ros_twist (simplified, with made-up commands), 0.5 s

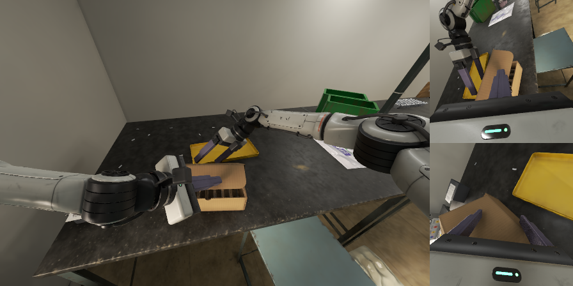R 594 28 115, -1 64 -77, 49 -67 -56, 110. L 424 -4 194, 56 -60 -57, -83 -38 -41, 0. Base. Head 0 37. Camera 157 0 530, 80 0 -60, 0 -100 0

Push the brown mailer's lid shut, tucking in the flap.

right_twist: {linear: {x: -0.001, y: 0.000, z: -0.002}, angular: {x: 0.00, y: -0.02, z: 0.02}}
right_gripper: {position: 0.110}
left_twist: {linear: {x: 0.020, y: 0.002, z: -0.054}, angular: {x: 0.00, y: 0.00, z: 0.00}}
left_gripper: {position: 0.000}
cmd_vel: {linear: {x: 0.000, y: 0.000}, angular: {z: 0.000}}
head: {pan: 0.00, tilt: 0.00}
